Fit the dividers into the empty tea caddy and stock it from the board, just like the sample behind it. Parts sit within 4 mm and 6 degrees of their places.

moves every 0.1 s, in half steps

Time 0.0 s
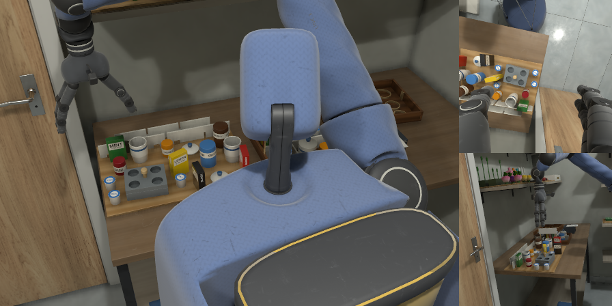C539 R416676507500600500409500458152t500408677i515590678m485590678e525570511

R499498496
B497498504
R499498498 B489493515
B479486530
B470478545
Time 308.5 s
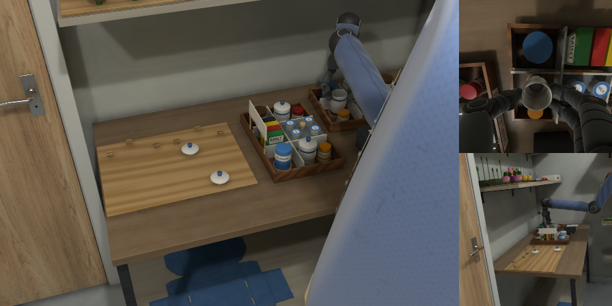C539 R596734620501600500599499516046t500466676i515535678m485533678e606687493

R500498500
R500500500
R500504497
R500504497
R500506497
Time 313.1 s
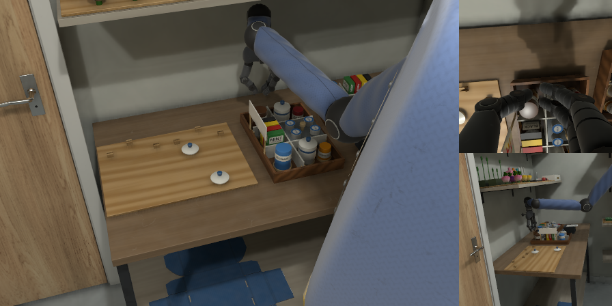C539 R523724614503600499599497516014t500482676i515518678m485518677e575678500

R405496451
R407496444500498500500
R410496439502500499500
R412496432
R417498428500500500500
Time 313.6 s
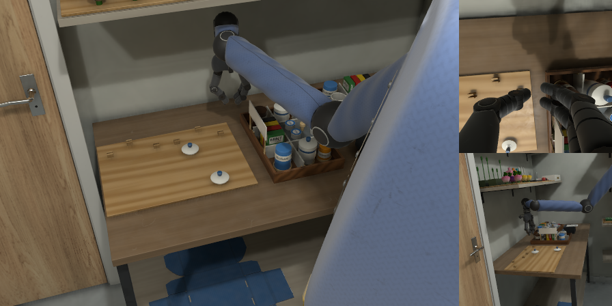C539 R500724602505600500599495516016t500480677i515518678m485519678e566679496

R420498425
R422498424500500500500
R425500422
R427506420500500500500
R431518422
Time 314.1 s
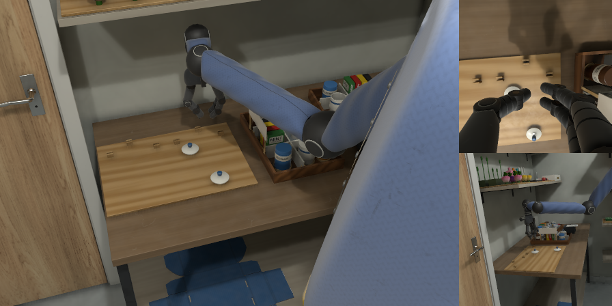C539 R478726580505600501598495516016t500480677i515518678m485519678e560681489

R440530430500500500500
R454542442
R466548458500500500500
R480544475
R490536487
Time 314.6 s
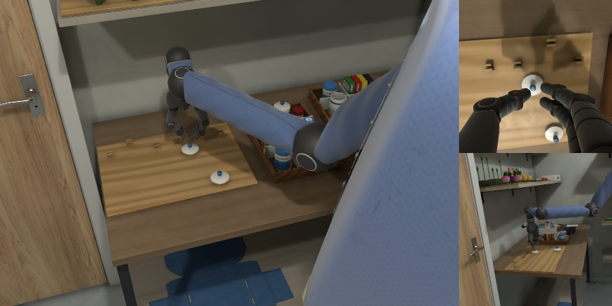C539 R466737568506600501598494516016t500480677i515518678m485519678e554684481

R498518494
hold
hold
hold
hold
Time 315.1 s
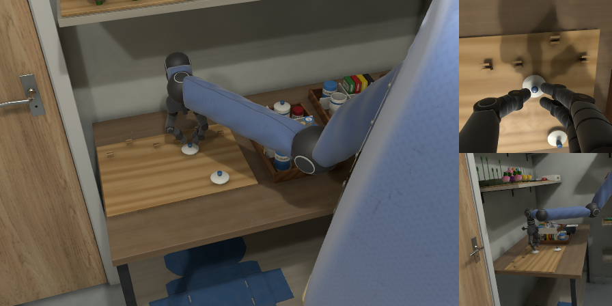C539 R466740567505600501598495516016t500480677i515518678m485519678e553685480

R500502497
R500510497502500499500
R500520497
R502526499
R502518499
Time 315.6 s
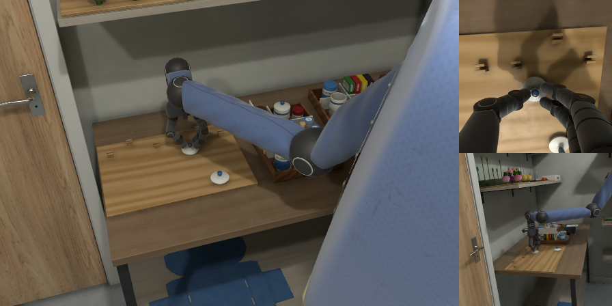C539 R466745567506600501598494516016t500480677i515518678m485519678e552685478

hold
R500496497
Rt500504500i500496500m500496500
Rt500505500i500495500m500495500
Rt500505500i500495500m500495500
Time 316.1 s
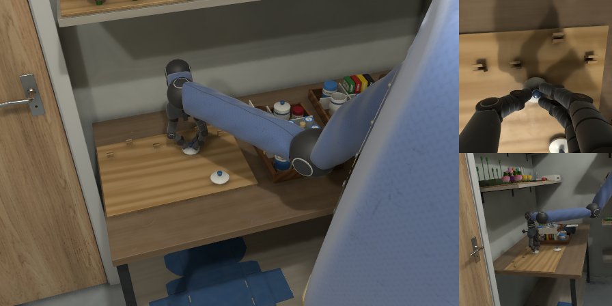C539 R466745567506600501598494516009t500483677i515515678m485516678e552685478

Rt500505500i500495500m500495500
Rt500501500i500494500m500495500
Rm500495500
Ri500493499m500495500
Rt500505498i500497498m500499499
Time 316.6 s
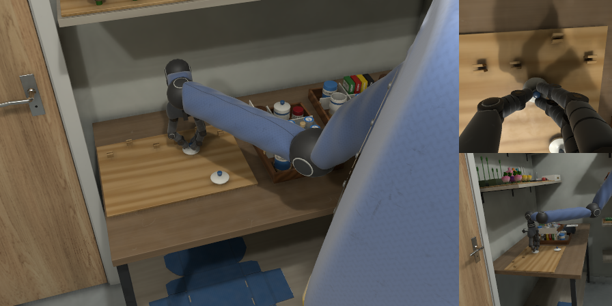C539 R466745567506600501598494516004t500484677i515511679m485510678e552685478

Rt500508497i500496498m500498498
hold
hold
hold
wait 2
R500478497
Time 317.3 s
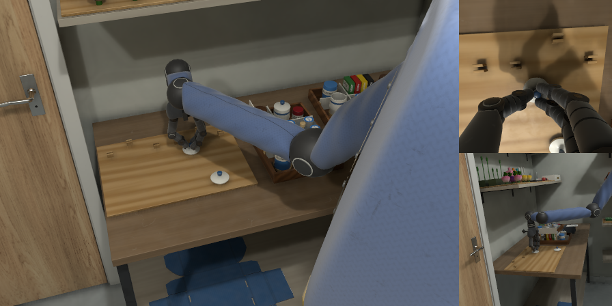C539 R466745567506600501598494516002t500486677i515511678m485509677e552685478

R500456497
R504436502
R512430508
R522430521
R534436537
